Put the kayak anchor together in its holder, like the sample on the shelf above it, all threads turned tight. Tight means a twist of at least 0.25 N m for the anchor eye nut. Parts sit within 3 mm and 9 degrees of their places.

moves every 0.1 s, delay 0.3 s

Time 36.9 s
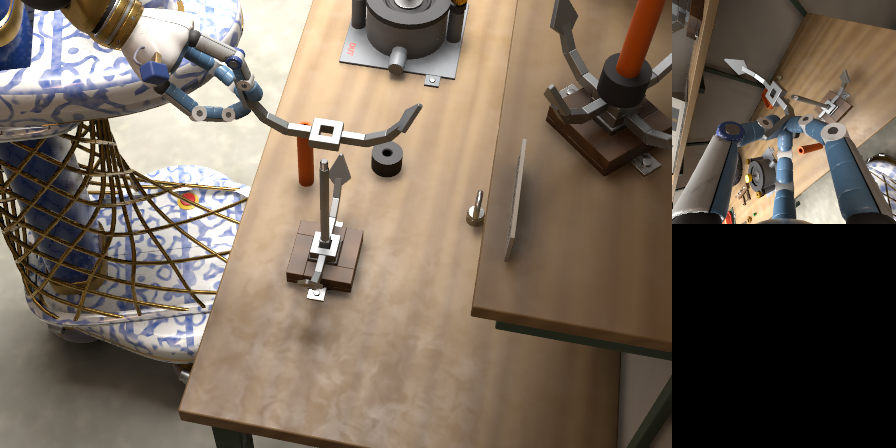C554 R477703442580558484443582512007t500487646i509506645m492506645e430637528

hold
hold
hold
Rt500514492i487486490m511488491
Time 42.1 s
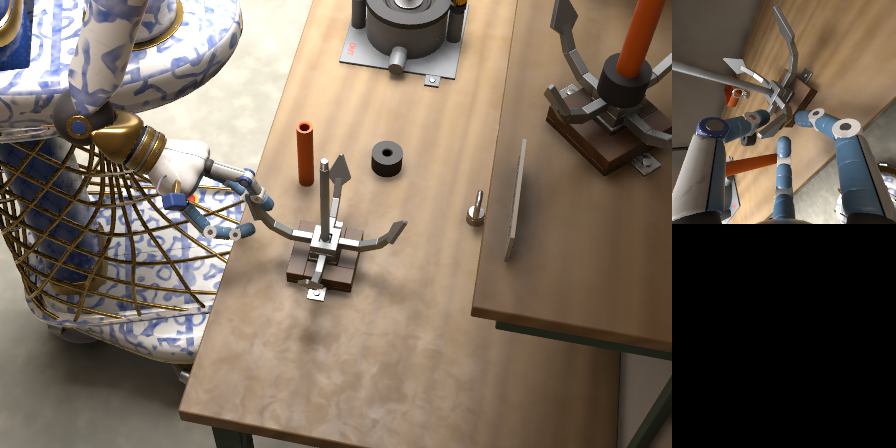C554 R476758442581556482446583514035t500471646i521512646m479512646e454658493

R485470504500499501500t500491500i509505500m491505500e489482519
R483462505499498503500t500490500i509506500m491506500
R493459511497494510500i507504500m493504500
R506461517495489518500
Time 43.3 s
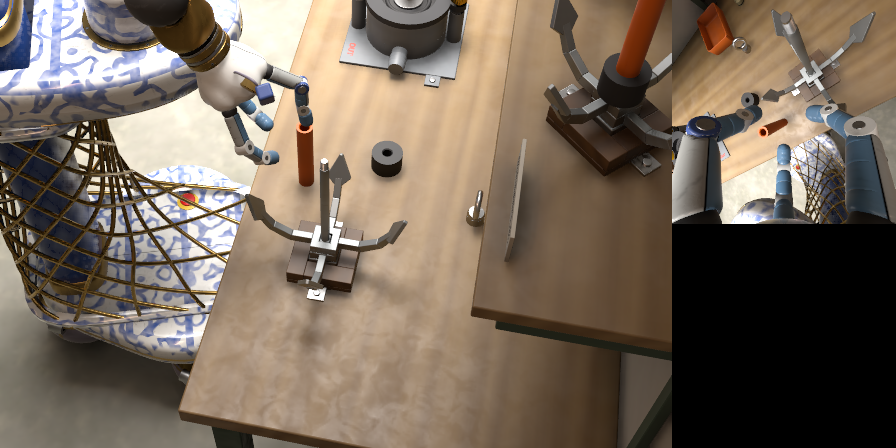C554 R487733457546589496413544476057t500463647i532518646m468518647e441638529

R538517519503479520500
R537522519505479519500
R536527520507479518500
R535532521509479517500
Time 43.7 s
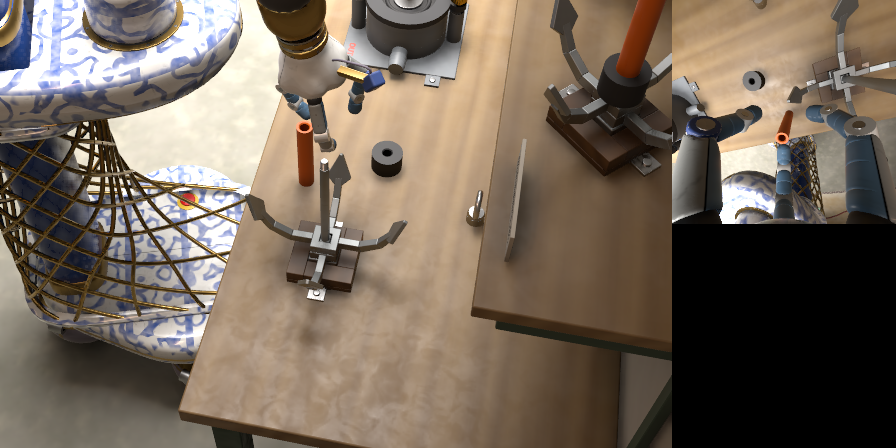C554 R505738466511599507417513446057t500463647i532518646m468518647e464647529

R530536519509481515500
R525537516509484512500
R517531512507488509500
R510524507505492506500
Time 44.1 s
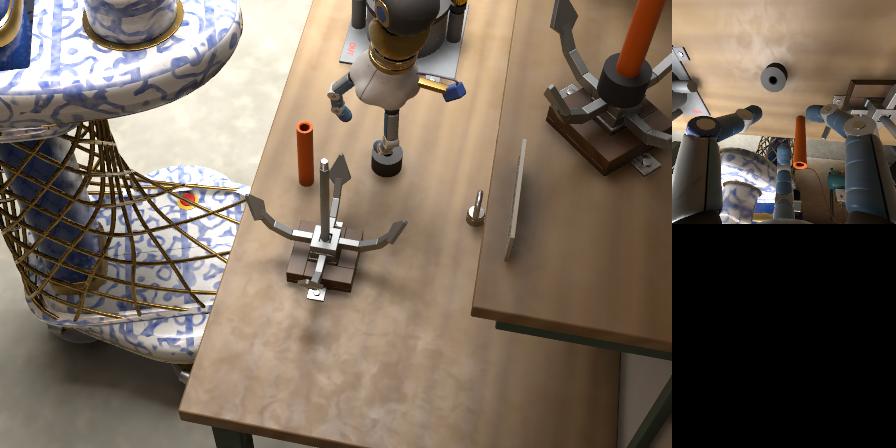C554 R519751475481597518435501424057t500463647i532518646m468518647e485664525

R504513503503496503500
R501505501
hold
hold
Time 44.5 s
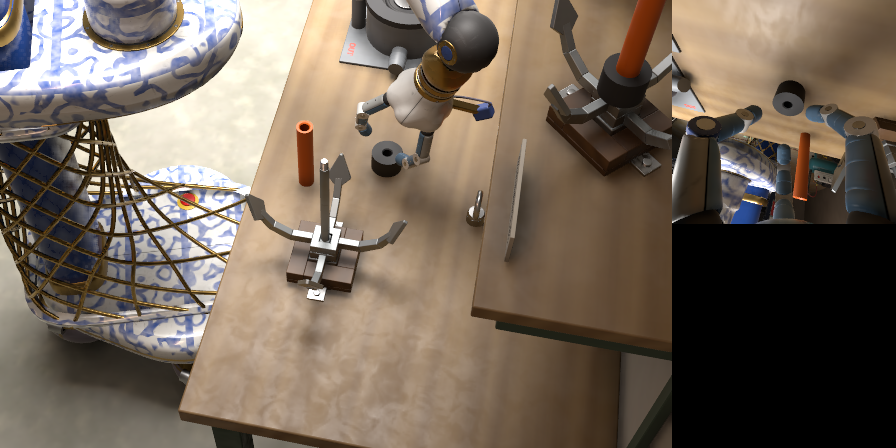C554 R524762479468592522446501416057t500463647i532518646m468518647e493676522

hold
hold
R498510500500500499500
R497521501t500503500i498499500m502499500
R497525501t500505500i496498500m504498500e506510502
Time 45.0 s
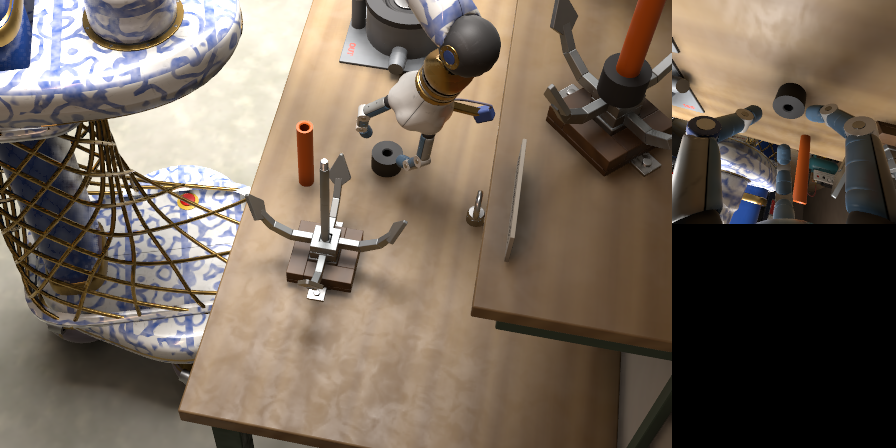C554 R524762479468592522446502416057t500463647i532518646m468518647e493676522

R499523500
R500514500t500505500i496498500m504498500
Rt500505500i496498500m504498500
Rt500505500i496498500m504497500
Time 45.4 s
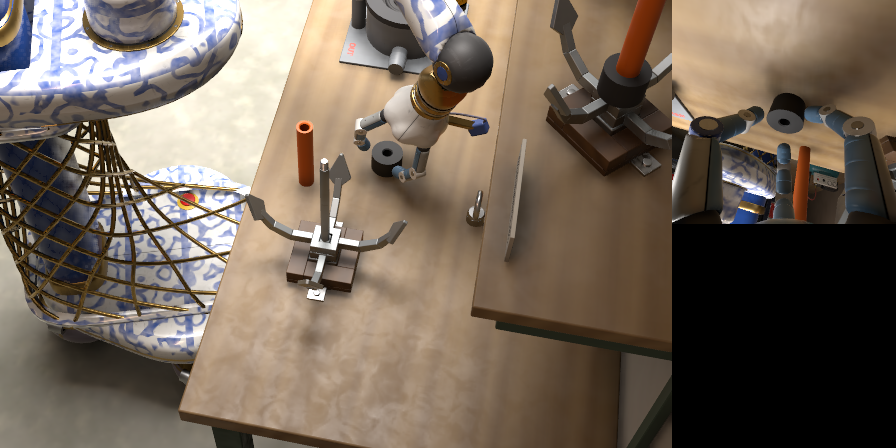C554 R523770479469592522446502416052t500467646i530517646m471517647e494679522

Rt500499500i496498500m504497500
Rt500504499i496497499m505497499
Rt500513495i485491494m515491493
Rt500522491i476486488m525486487
Rt500524489i473484485m528484484
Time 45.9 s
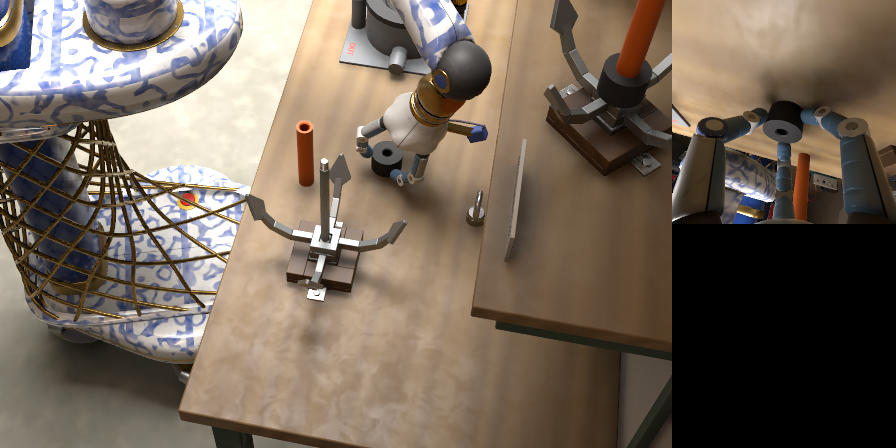C554 R523773479469592522446502416043t500470647i526515647m474515647e495680522

Rt500523490
Rm526484485
hold
hold
R499488500
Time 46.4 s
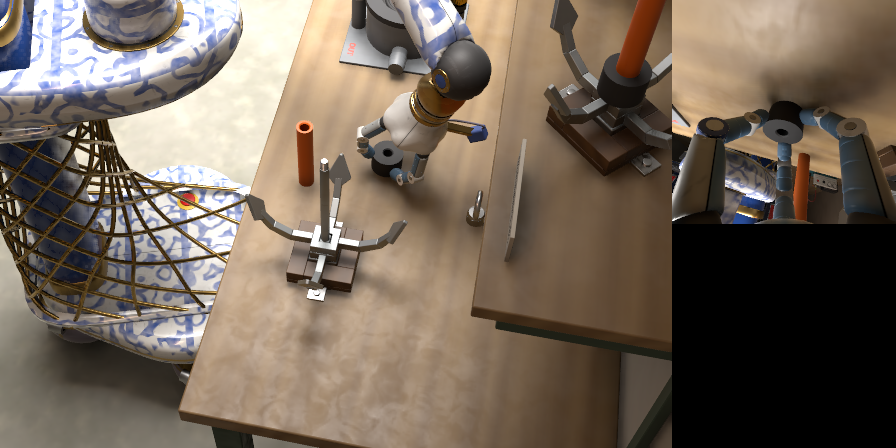C554 R523773479469593522446502416040t500472646i525514646m476515646e495680522

R499476500500499500500
R496462501500492500500
R493452501499485499500
R489447499499479498500i474486486m525483486
R487448496499474498500
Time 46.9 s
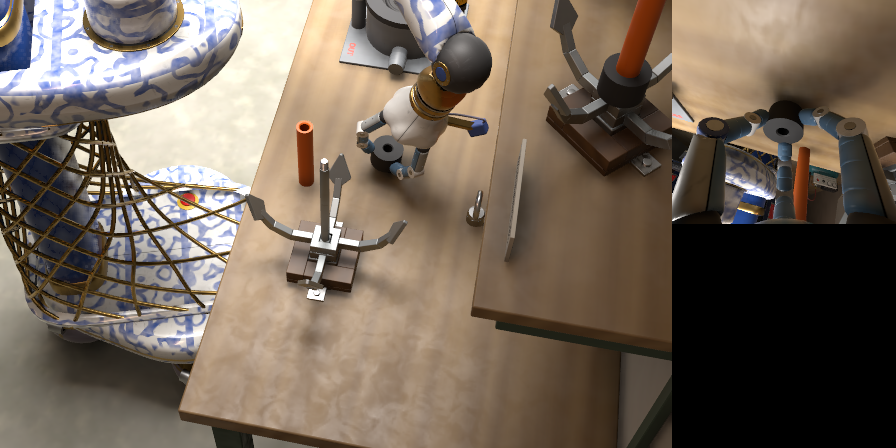C554 R523766479469593521448502415039t500473646i524513646m477515646e492675523

R487452490499471499500
R487456484500470499500
R488460478500470499500
R488462473499470499500
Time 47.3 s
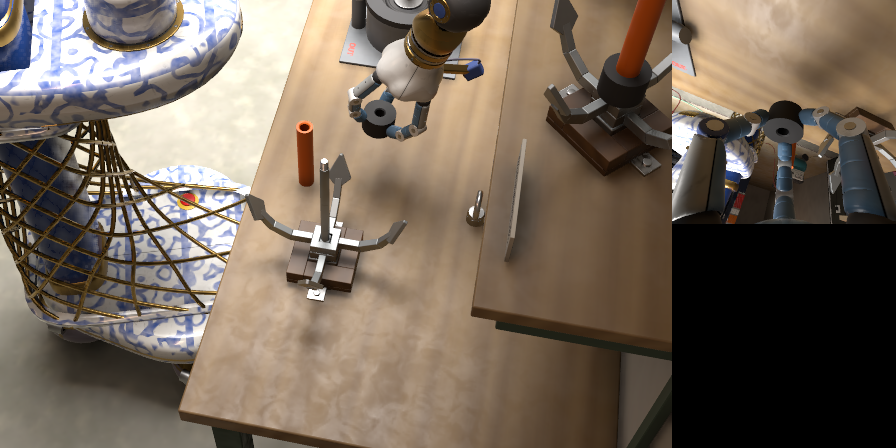C554 R519747478467594511474502404039t500473646i524514646m476515646e486665528

R488465468499470499500m524482486
R487467463500471499500
R486469459500471499500
R484470458500472500500
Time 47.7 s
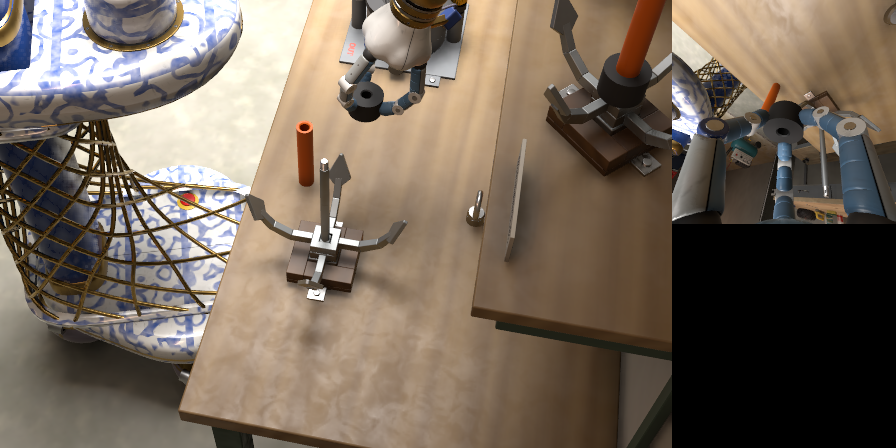C554 R513728467469595493524501403039t500473646i524514646m476515646e475655527

R482474459500474500500
R482478461500478500500
R485485469500483500500
R489492479500488501500
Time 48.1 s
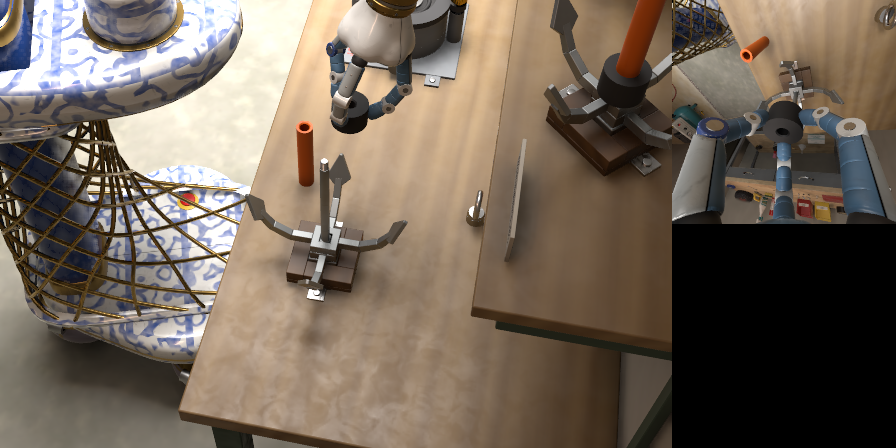C554 R507715449475595481562501422039t500473646i524514646m476514646e468652521

R494496490500494501500
hold
hold
hold
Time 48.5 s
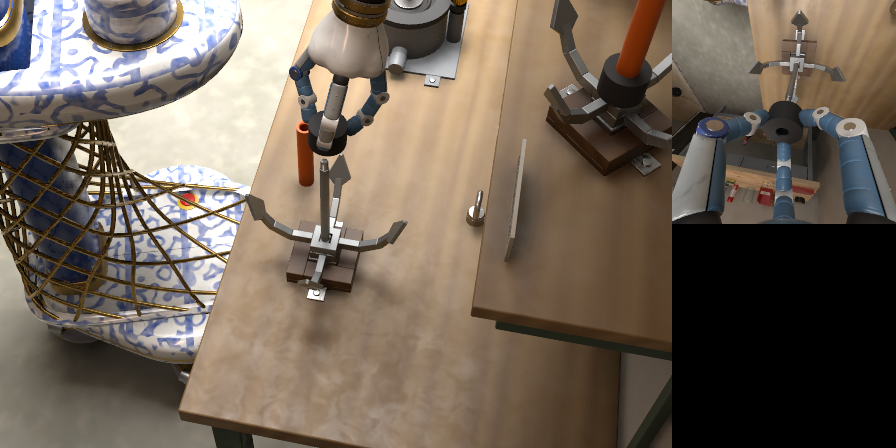C554 R502710437479595477578502437039t500473646i524514646m476514646e466651517

hold
R499508500501499498500
R499516500502499496500
R498518500
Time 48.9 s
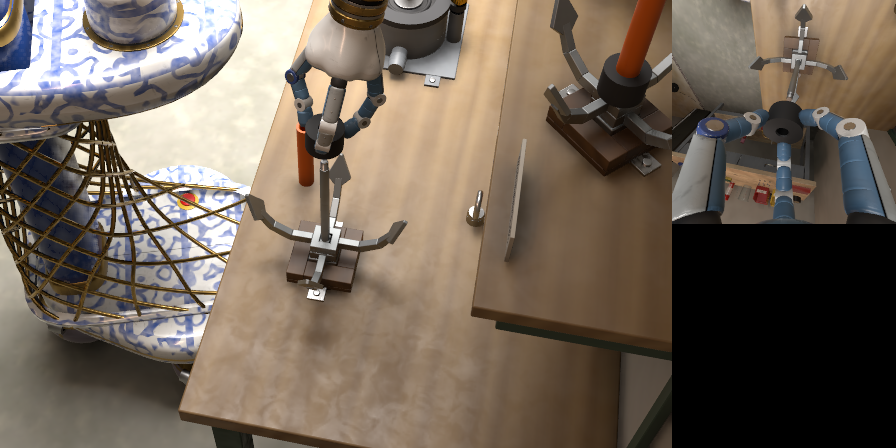C554 R501710436479595477579502438039t500473646i524514646m476514646e466651516

R499517500
R500516501
R500517501
R500522501499500501500
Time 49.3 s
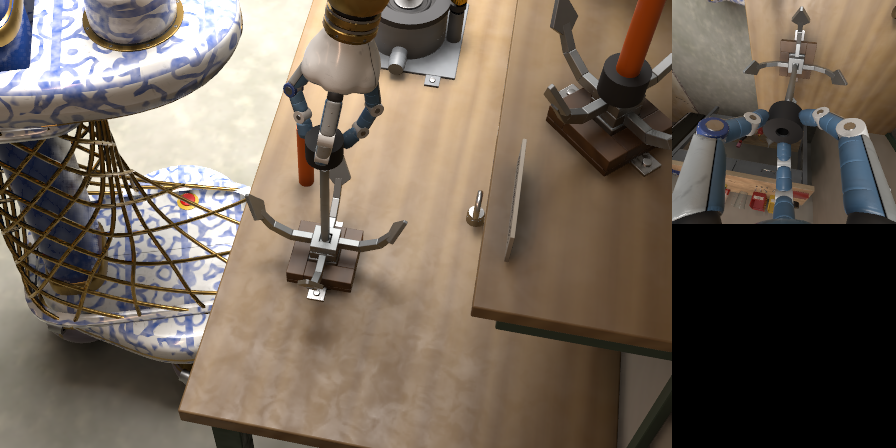C554 R501717436483596478579501439039t500473646i524514646m476514646e465651516

R501529501497500502500
R501538500496500503500
R501545501496500503500
R501547501497500502500
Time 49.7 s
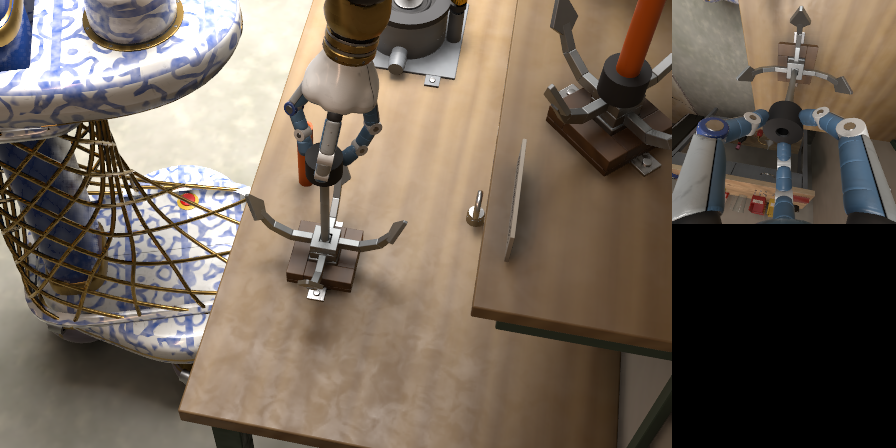C554 R501726437482596477579501439039t500473646i524514646m476514646e467652517

R501545500498500501500e518514499
R500538500
R500529500
R500520499
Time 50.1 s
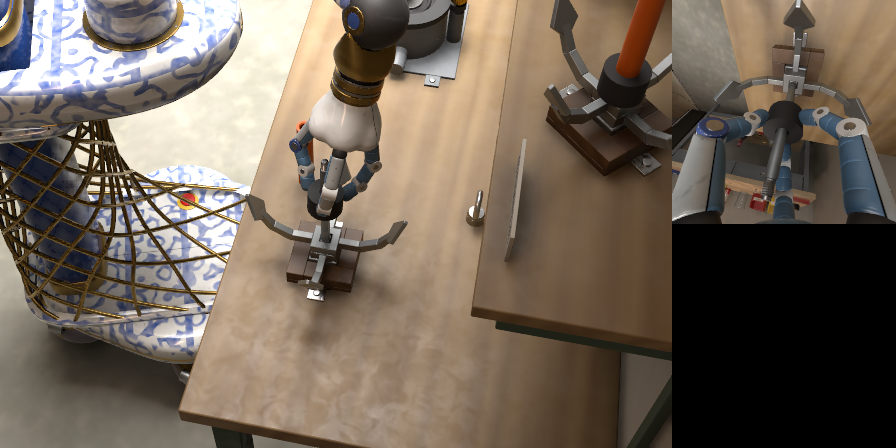C554 R501743437478594473579501439039t500472646i524514646m476514646e472656517

R500513499
R500507500
hold
hold
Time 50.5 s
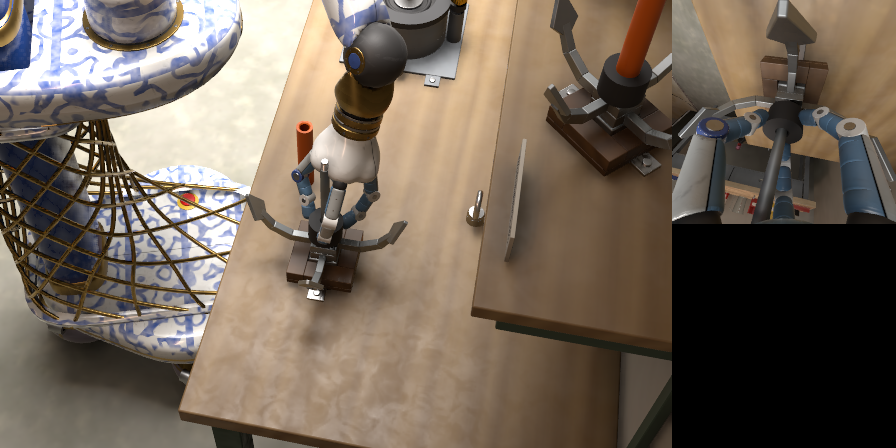C554 R501757437478594473579501439039t500472646i524514646m476514646e478661515

Rt500517493i482488491m520487490
Rt500506498i493496498m507495498
R501500499t500499500i501500500m500501500
Rt500499500i501501500m499501500
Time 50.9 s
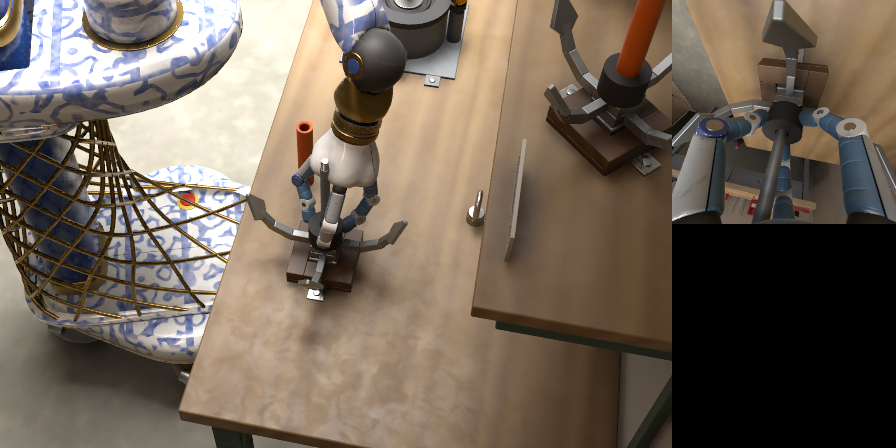C554 R501758437478594472579500439039t500472646i523514645m475513646e478661515

R500500500t500499500i502501500m499501499
Rt500499500i502501500m499501500
Rt500496500i504503501m496503500
Rt500494500i505503501
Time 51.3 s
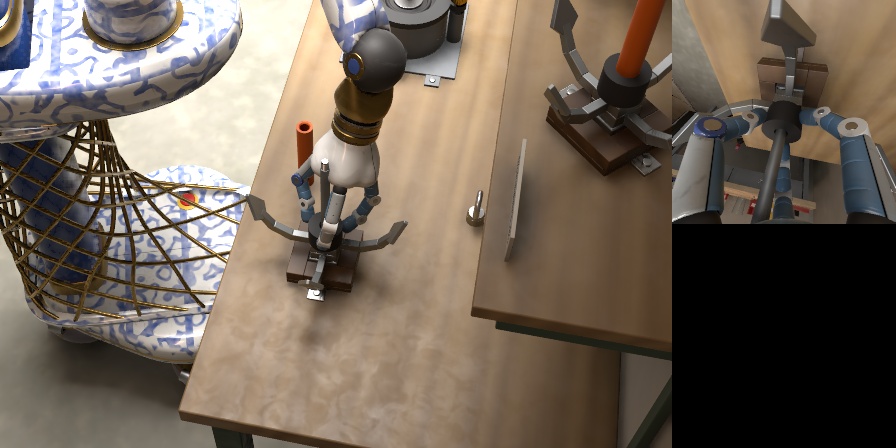C554 R501758437478594472579500439044t500469646i525515645m473514647e478661515

Rt500495500
R500499500t500498500
R502490503i502501500m500501500
R505479506
R508465511
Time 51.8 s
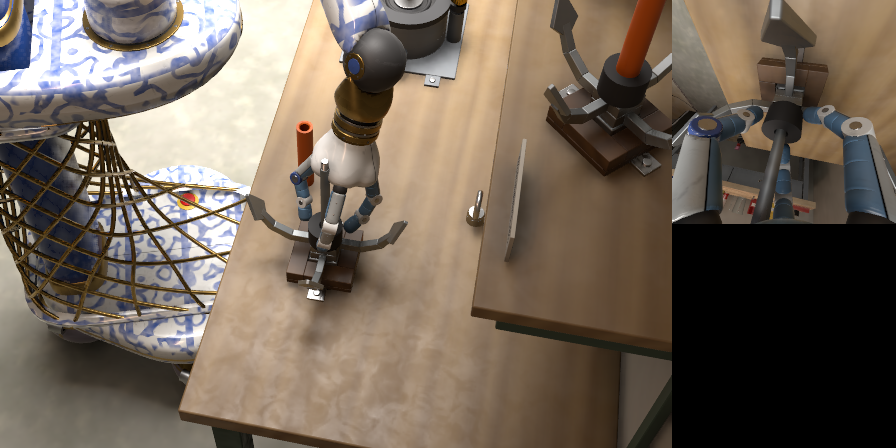C554 R501758437478594472579500439054t500464647i529517646m469517647e478661516

R510455514
R511449515
R510448517t500502500i499499500m502499500
R501459526501500500500t500505500i496498500m504497500
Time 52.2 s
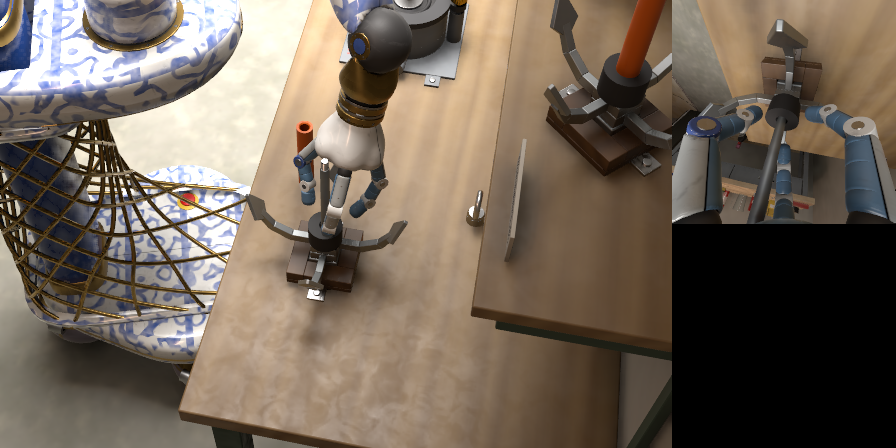C554 R503750440478594472579500439056t500464647i531518646m469518647e475657519

R489474535503499500500
R477490541508495497500t500505500i496498500m504497500
R469503543513490494500t500501500i500499500m501500500
R470517539517486491500t500505499i494496499m507497498
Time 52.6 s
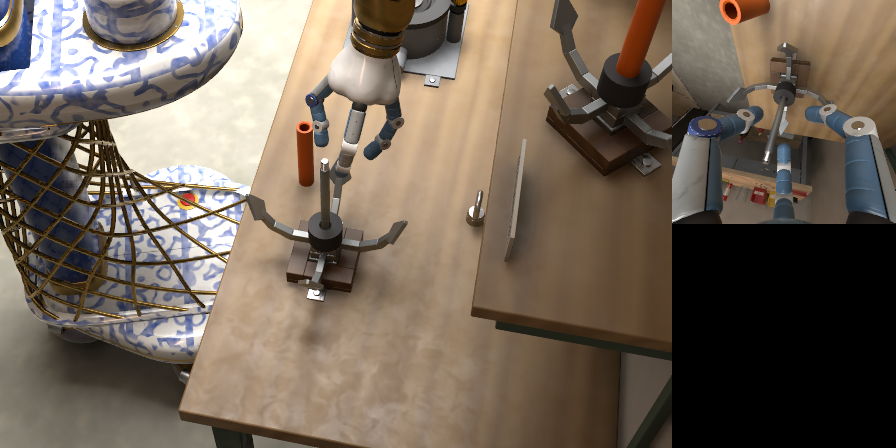C554 R506728450479594473580500440051t500467647i529517646m471517647e465648528

R477527531519485490500t500501500i499499500m501500500
R487529520515489492500t500503499i497498499m503498499
R495525511509493494500t500499501i500500501m498501501
R499515505
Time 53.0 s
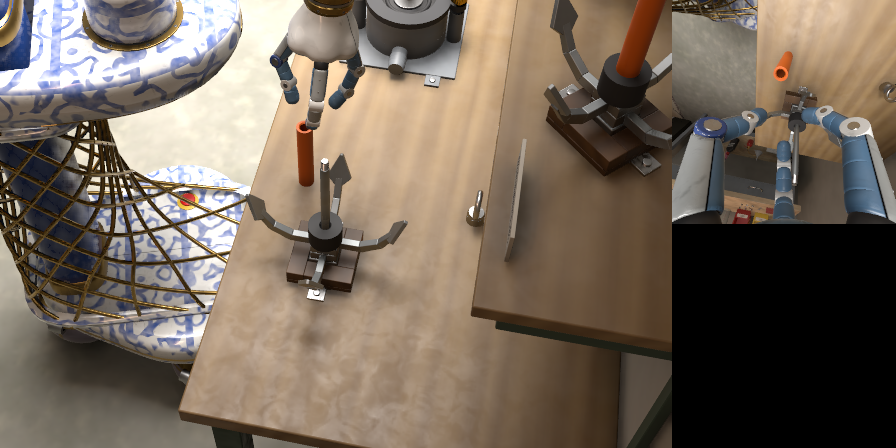C554 R496730466490598485587501451045t500470646i527515646m474515646e450640531

R499506501502499499500
hold
R500500500
hold
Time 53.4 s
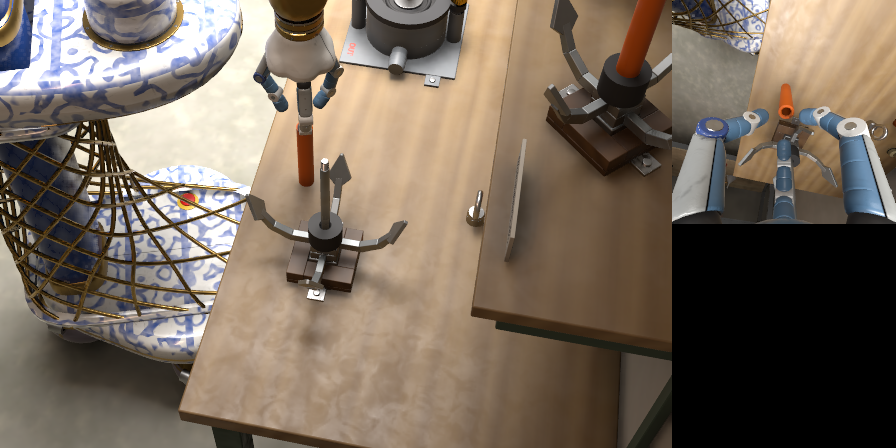C554 R492740472500600499592500461041t500471647i525514647m475514646e448640529

hold
R501508500
R502518501
R503524501
R502525500
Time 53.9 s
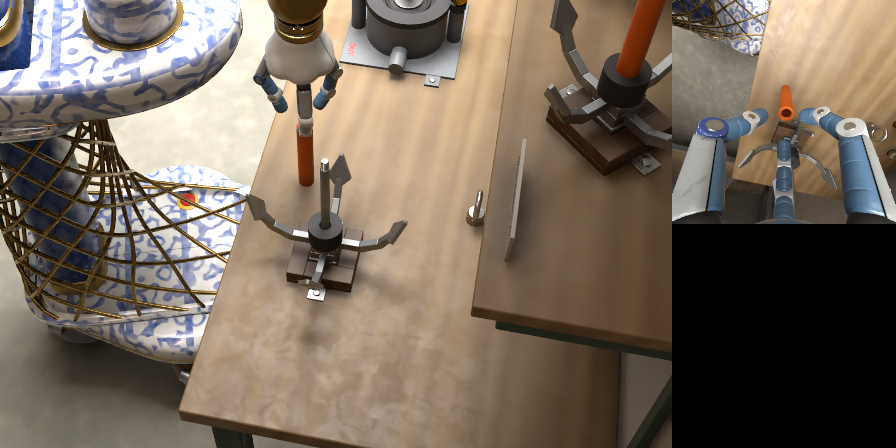C554 R492741472500600500592500462042t500471647i525514647m475515647e449640528

R501526500
R500526500t500504500i497498500m502499500
R500523500t500506500i495497500m504497500
R500518500t500506500
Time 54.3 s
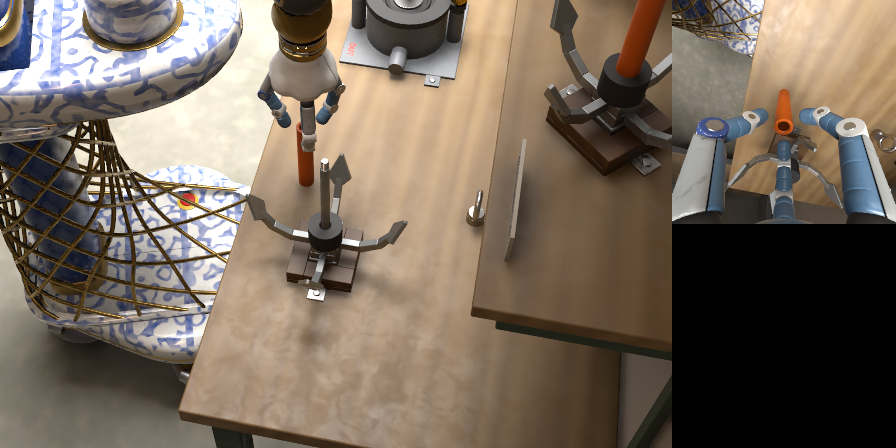C554 R493751472499600500592501462042t500471647i525514647m475515647e454643526

R500510501t500506500i495497500m504497500
Rt500506500i495497500m504498500
R500500500t500506500i495497500m504498500
Rt500506500i495497500m505498500
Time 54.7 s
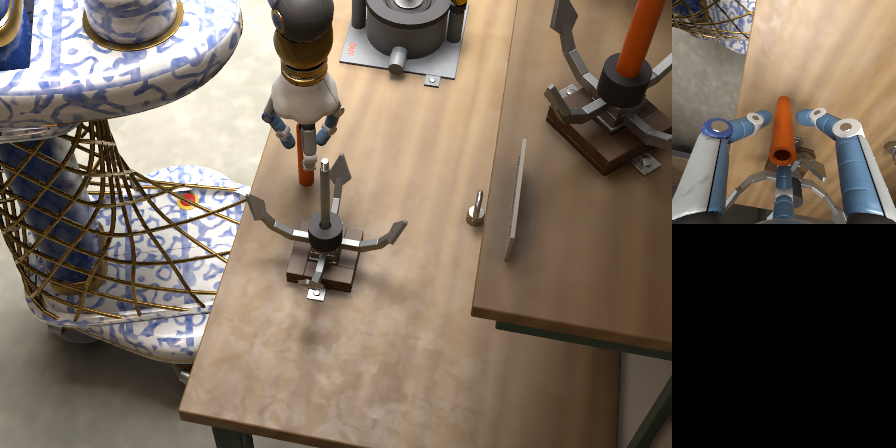C554 R493760472499600500592501462033t500476647i521512647m477513647e458645524

R500500500t500506500i495497500m505498500
Rt500506500i495497500m504498500
Rt500504498i495497497m503498498
Rt500508495i489493493m510494494
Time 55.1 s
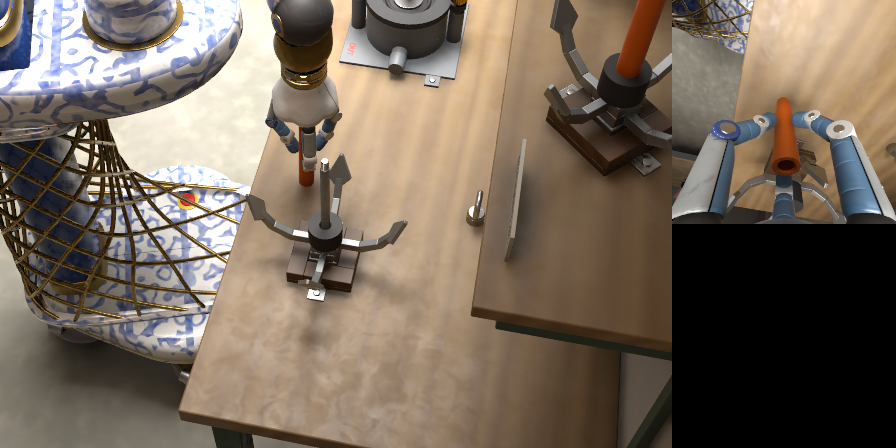C554 R493761472500600500592500462022t500483647i516509647m482510647e458645523

Rt500513492i483490489m517490490
Rt500515492i482489489m518489490
Rt500514493
hold
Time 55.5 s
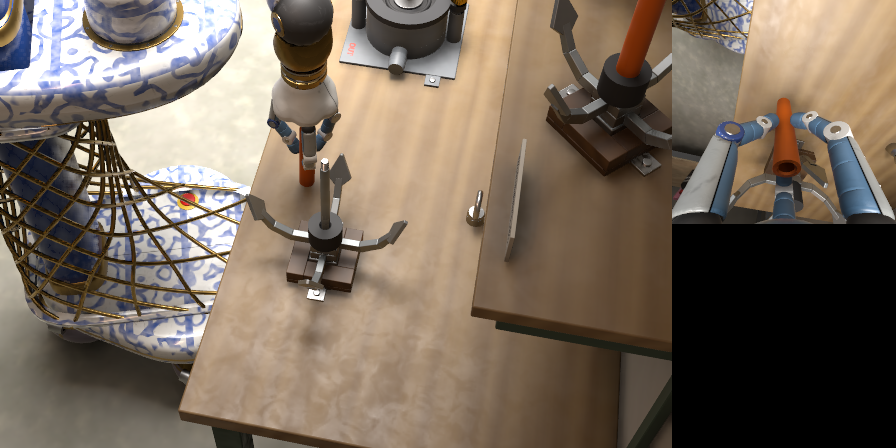C554 R493761472500600500592500462017t500485647i514508647m484510646e458645523

R500498500m517490491
R500489500
R500477499
R500464496
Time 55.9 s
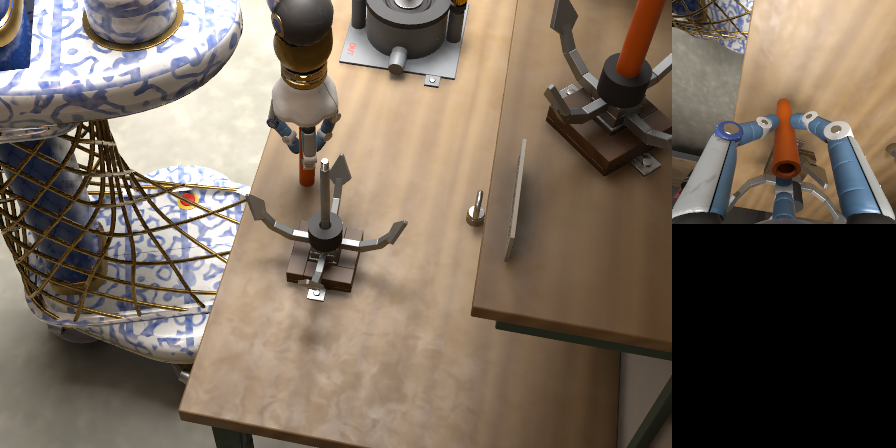C554 R493760472500600500592500462016t500486646i514508647m484509646e458645524

R500455493
R500450489
R501447486
R502447484
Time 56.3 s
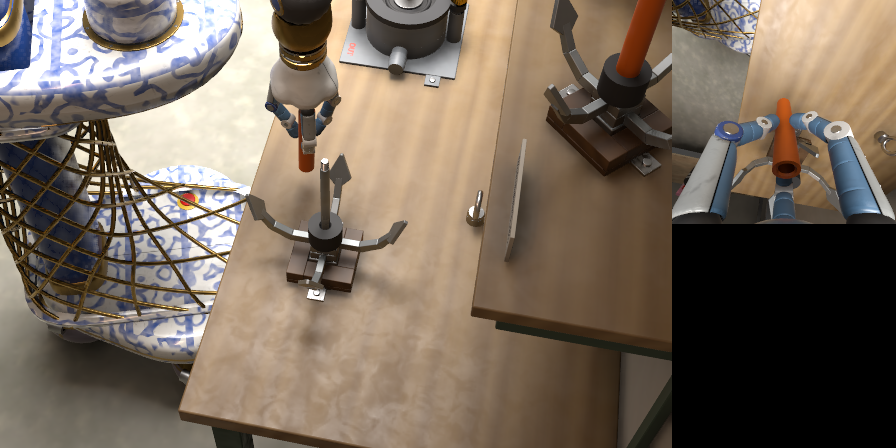C554 R493746471500600500592500462016t500486646i514508647m484509646e452642527

R503448482
R505449478
R507452474
R509457469
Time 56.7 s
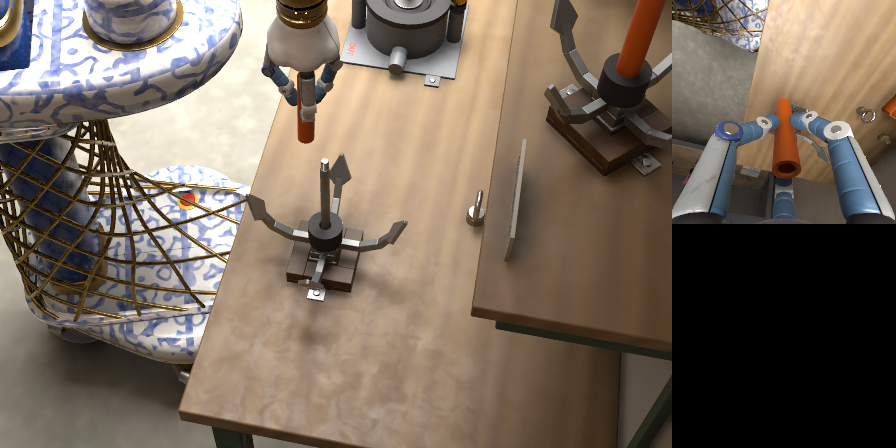C554 R494723464500600500592500462016t500486646i514508646m484509646e447640527

R510462463
R509468460
R508475461
R507484468
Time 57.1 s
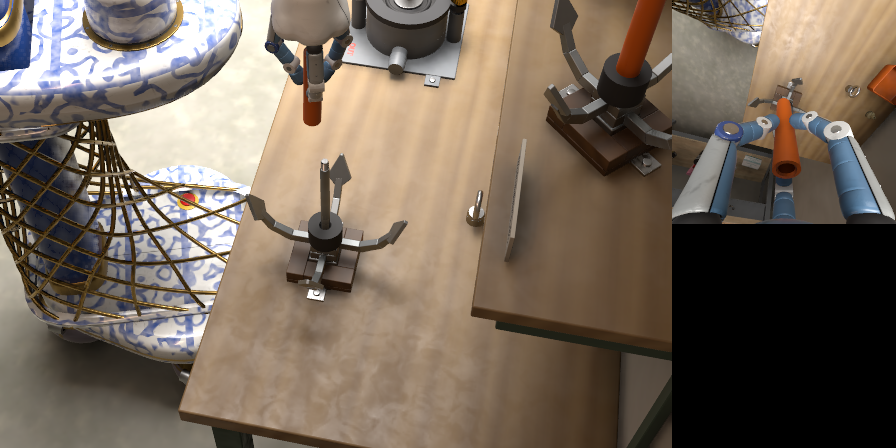C554 R498704451500600500592500462016t500486646i514508647m484509646e454644519

R505492477
R503497488
R501499496
hold
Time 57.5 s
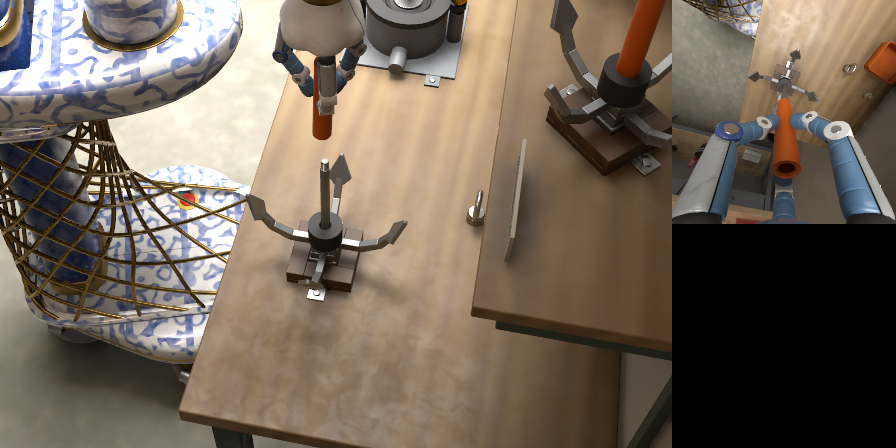C554 R501696438499600500592501461016t500486646i514508646m484509646e461652508

hold
hold
R499509499499500498500
R498519499498500497500
R498521500
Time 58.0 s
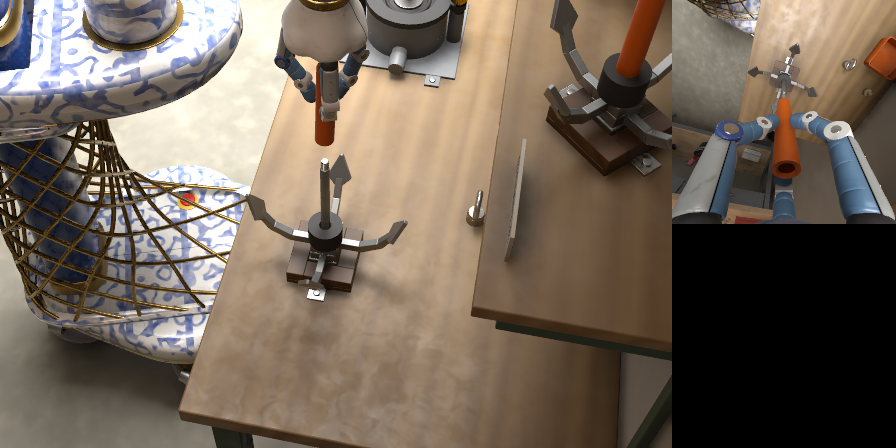C554 R501696436500600500592500462016t500486646i514508646m484509646e462655504

R499519500499500499500
R500517499499500499500
R500516500
R500518500
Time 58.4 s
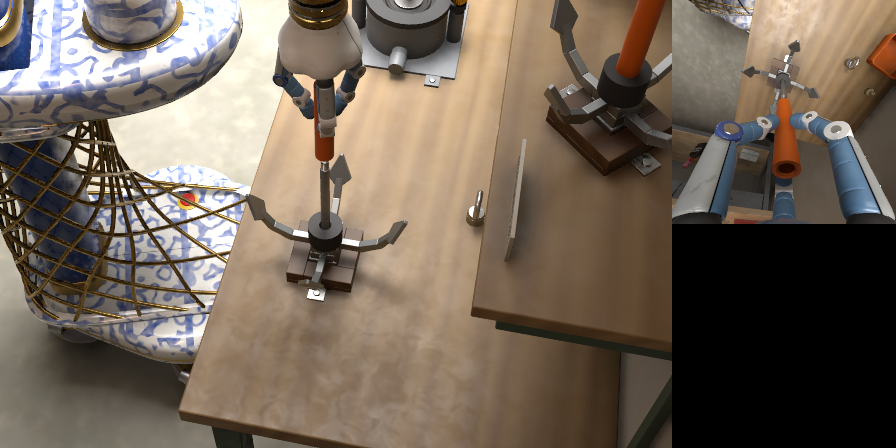C554 R501704436503600499592497462016t500486646i514508647m484509646e460652508

R501521500
R500529500e505501503
R500537500e507502503
R501542499
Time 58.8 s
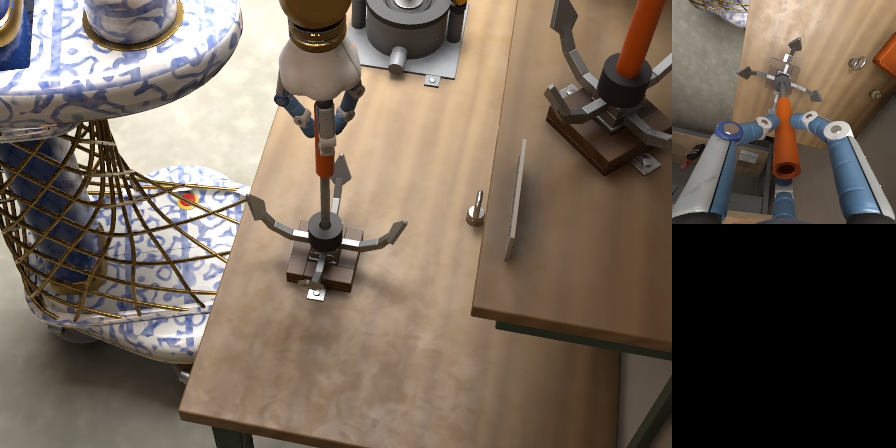C554 R501713436503600498592496462016t500486646i514508646m484509646e460651509

R501542499i482491489
R500535499
R500526500
R500518500
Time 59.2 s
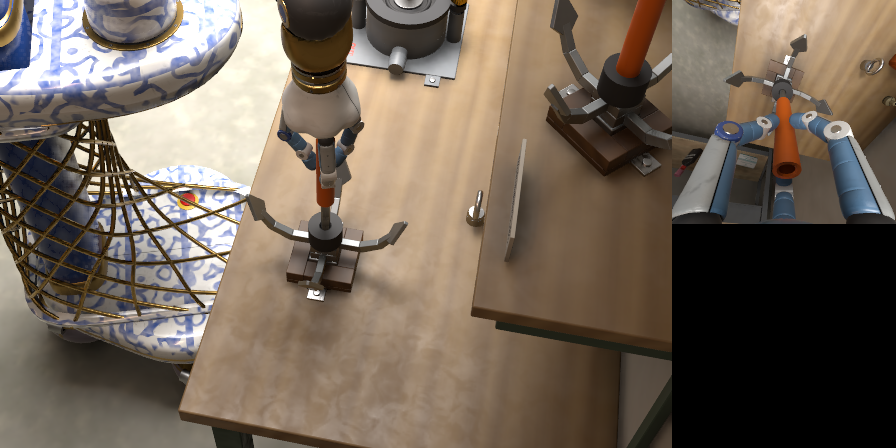C554 R501728436503600498592497462016t500485646i514508647m485509646e463652509

R501513499
R501507499
hold
hold
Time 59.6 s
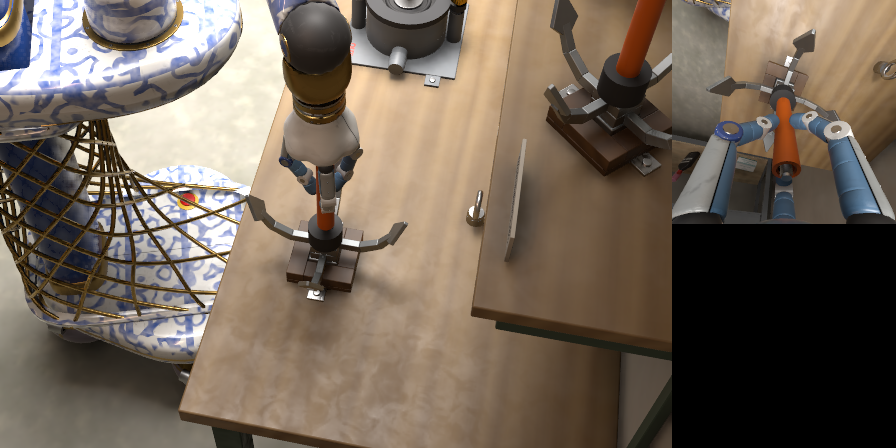C554 R500739436503600498592497462016t500485646i514508646m484509646e465654508

R501500499t500510495i486493493m512492493
Rt500504498i495498498m504497498
Rt500499500i501500500m500501500
Rt500499500i501501500m499501500
Rt500499500i501501500m498501500
Rt500499500i501502500m497501500
Rt500494499i504503499m495503500
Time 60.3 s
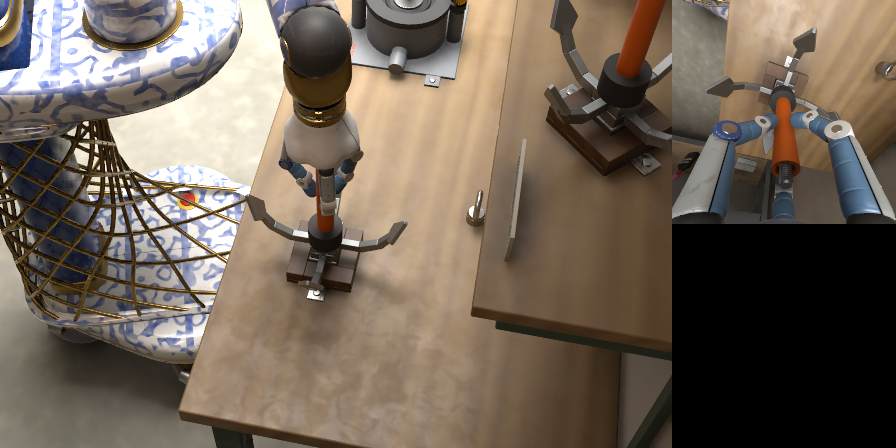C554 R501739436503600498592496462020t500483647i516508647m484509646e465654508

Rt500492499i506504499m495503500
R500499500i505503499m497502500
R500498500t500497500i503502500
R500489500
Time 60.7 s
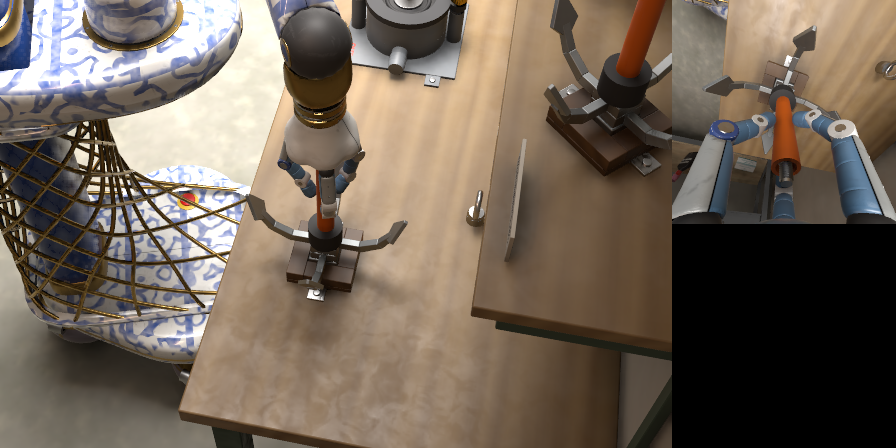C554 R501739436503600498592496461027t500479647i518510646m480511646e465654508

R499478500i500500501
R499465501t500501500
R501456502t500497500i502502500m497502500
R510462509500499500500t500491500i507505500m492505500
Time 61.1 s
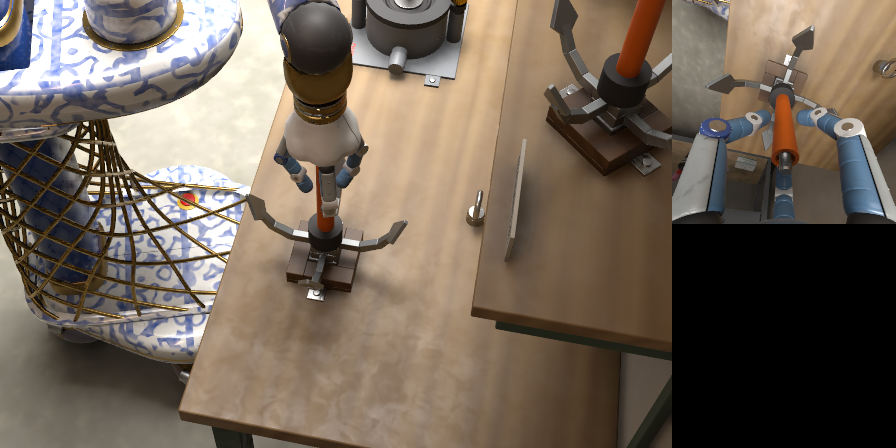C554 R501735436503600498592496461034t500474646i522512646m478512646e464653509

R523476517500498499500i508505500m492505500
R536494522500494498500t500493500
R544509524499489496500
R546520521498485494500
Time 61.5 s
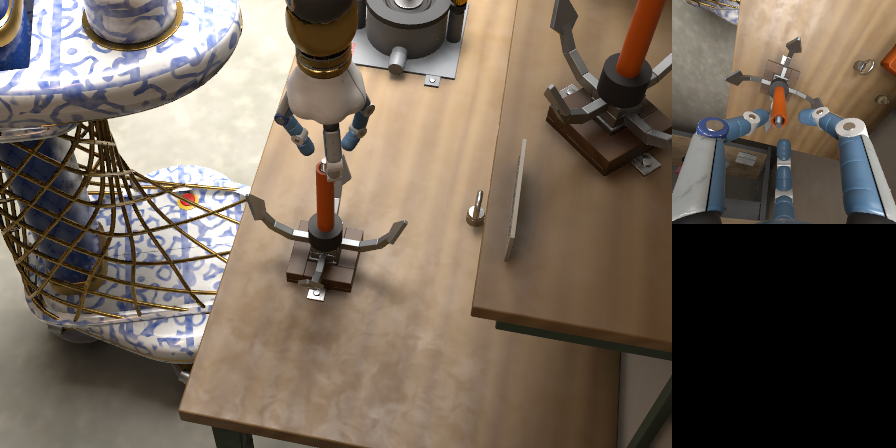C554 R503720438504600497593495462044t500469646i525515647m474515646e462651511

R545527517497483493500
R544533513497481492500
R541537510496481492500
R537540509496483492500
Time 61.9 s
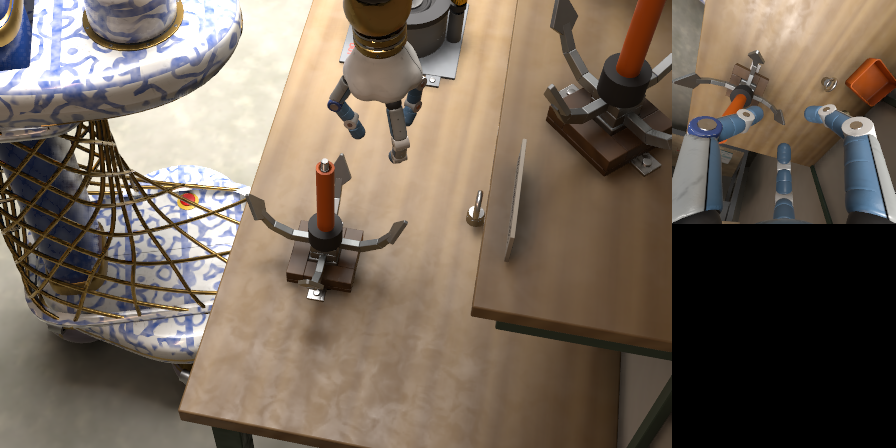C554 R525727449512599496598488483054t500465646i530518647m470517646e467653514

R534543509496485493500
R529544508497490495500
R524543505498495497500e519519497
R518535502
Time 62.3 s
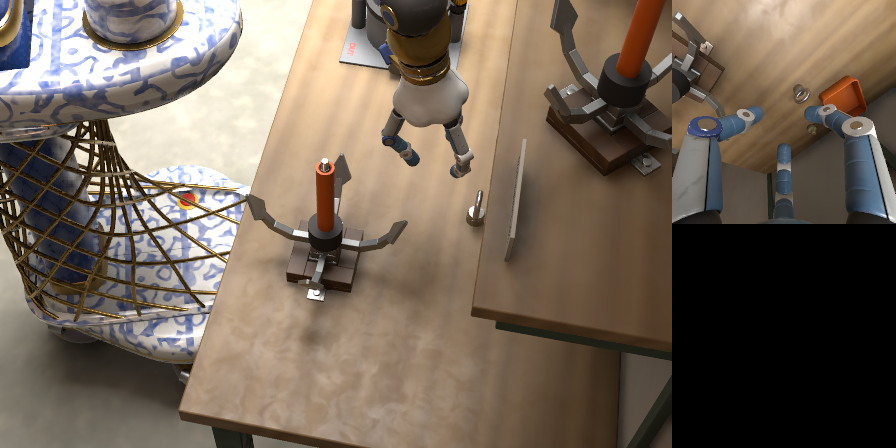C554 R541744453523597496597478509054t500465646i530518647m470517646e473658512

R512526500
R506514499
R501505499
hold
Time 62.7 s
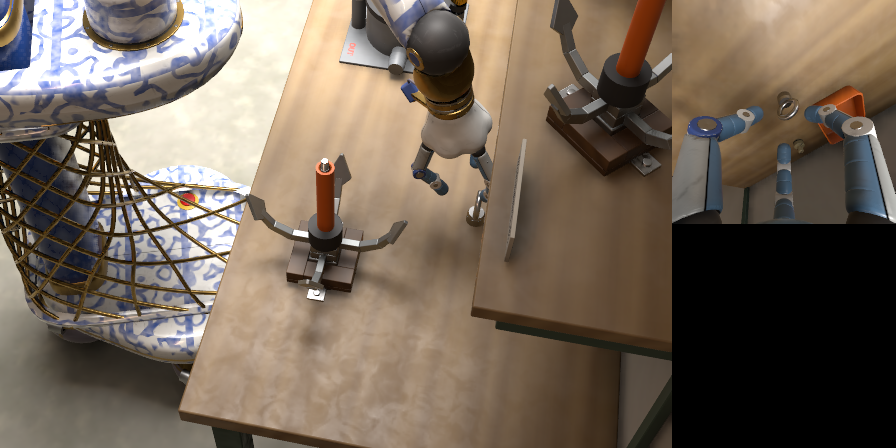C554 R550759455525597495596476513054t500465646i530518647m470517646e480666510

hold
hold
R504509500501500505500
R507518500502500510500
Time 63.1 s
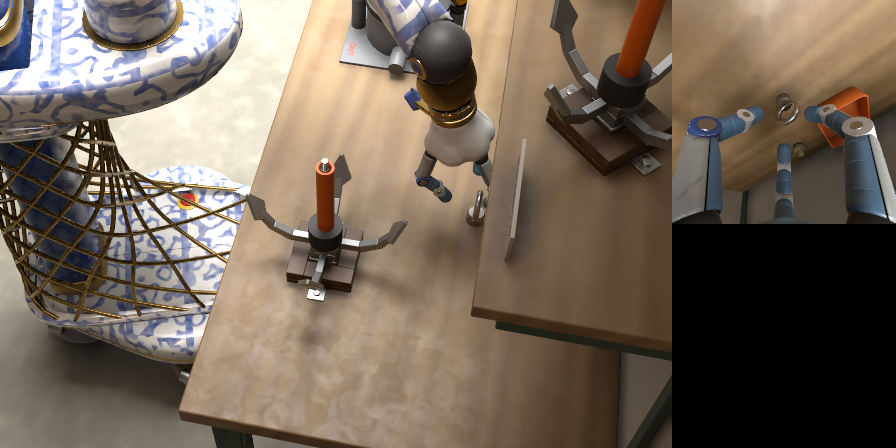C554 R550760455525597495596476513054t500465646i530518647m470517646e481667510

R510525500502500513500
R509526500502500513500t500502500i497498500m502499500
R506524500502500511500t500504500i495497500m504498500
R504521499502500509500t500504500
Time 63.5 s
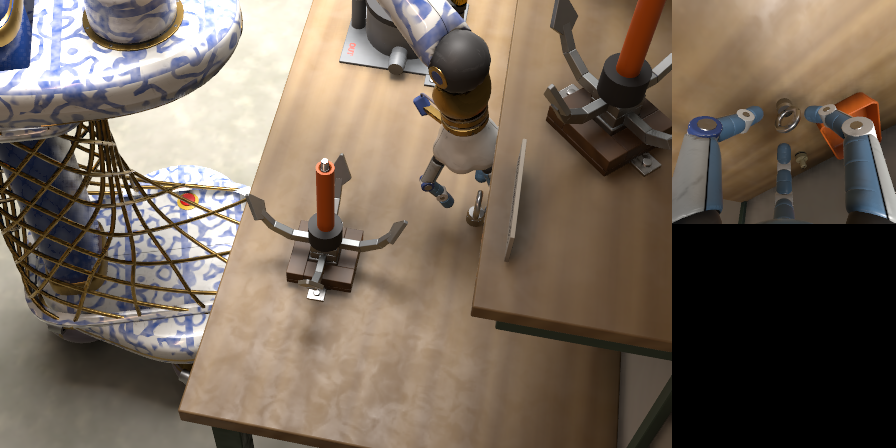C554 R552767455513599497598487513054t500465646i530518647m470517646e487677508

R502512500t500504500i495497500m503498500
R501504500500500501500t500504500i495497500m503498500
Rt500504500i495497500m503498500
Rt500504501i495497500m503498501
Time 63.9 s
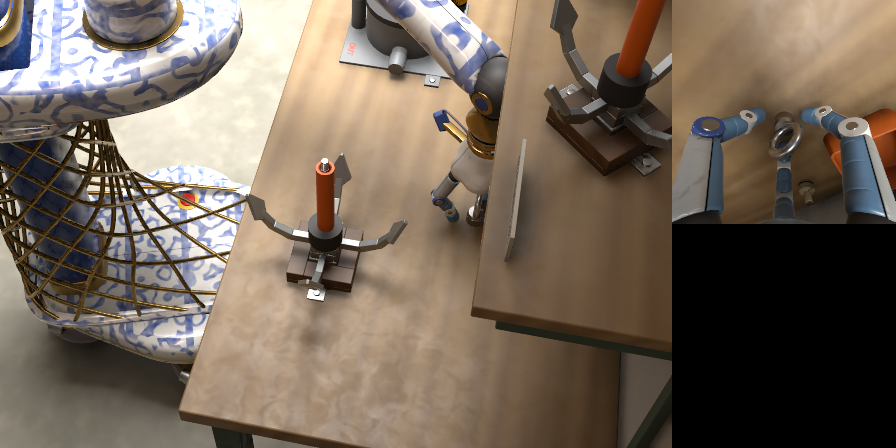C554 R554776455500600500599500513045t500469646i526515647m474515646e493691505

R500500500t500504501i495497500m503498501
Rt500505500i495497500m504498500
Rt500506500i495497500m505497500
Rt500506500i495497500m505497500
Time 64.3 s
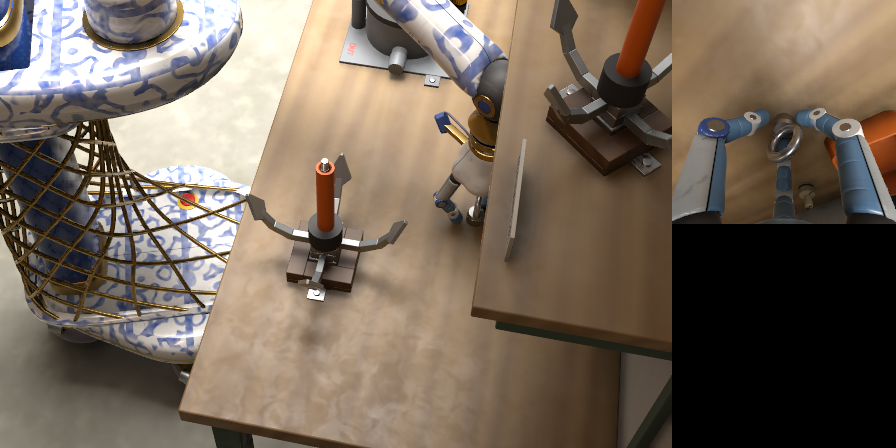C554 R554775455500600500599500513036t500473647i521512647m476514647e493691505

Rt500506500i497499500m505497500
Rt500506500i500500499m505497500
Rt500501499m505497499
Rt500507497i491494496m508495496
